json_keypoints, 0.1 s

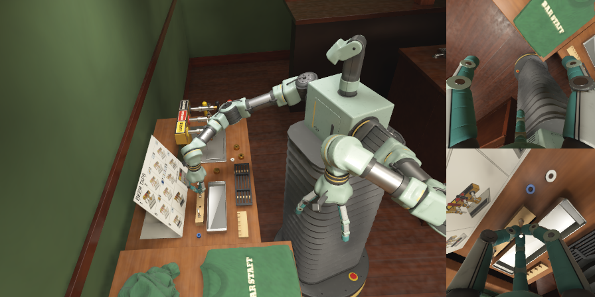R 591 -228 79, 0 0 -100, -99 17 0, 2, tips 0 -9 146, 9 5 146, -8 4 147. L 334 359 450, 0 0 -100, 84 -54 0, 142, tips 0 82 147, 71 -41 147, -71 -41 147. Base. Camera 758 808 1204, -22 -73 -65, -93 35 -8
{"right": {"points": [591.3, -227.5, 198.8, 602.6, -229.9, 78.8, 580.4, -226.1, 78.7], "thumb": [0.0, -8.6, 145.9], "index": [9.1, 4.7, 146.2], "middle": [-8.0, 4.0, 146.6]}, "left": {"points": [334.1, 359.5, 570.1, 401.9, 315.5, 449.9, 265.6, 403.3, 450.2], "thumb": [0.0, 82.0, 146.6], "index": [71.1, -41.0, 146.5], "middle": [-71.1, -41.0, 146.5]}, "base": [0.0, 0.0, 0.000]}

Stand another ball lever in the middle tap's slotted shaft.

{"right": {"points": [590.9, -228.3, 217.4, 601.0, -230.5, 97.4, 581.3, -227.1, 97.4], "thumb": [0.0, -0.4, 141.6], "index": [-1.4, -0.9, 139.8], "middle": [3.2, -2.0, 140.3]}, "left": {"points": [334.4, 359.5, 570.0, 402.1, 315.5, 449.7, 265.8, 403.3, 450.2]}, "base": [0.2, 0.0, 0.000]}
